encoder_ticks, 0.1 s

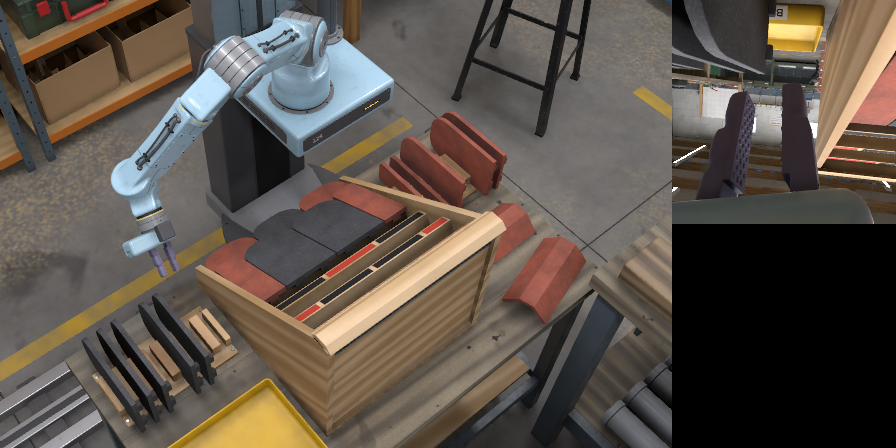R joints 56 53 -32 95 -63 -78 52, 331 -564 160, 75 -13 -64, -4 97 -24, 20. Torso joints 503. Base. Camera 1322 -985 1723, -44 39 -81, 64 76 2
2690,2655,1683,3127,1326,1160,2638,20,503,0,0,2048

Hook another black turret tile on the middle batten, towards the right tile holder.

2723,2705,1692,3005,1252,1134,2833,20,504,0,0,2048
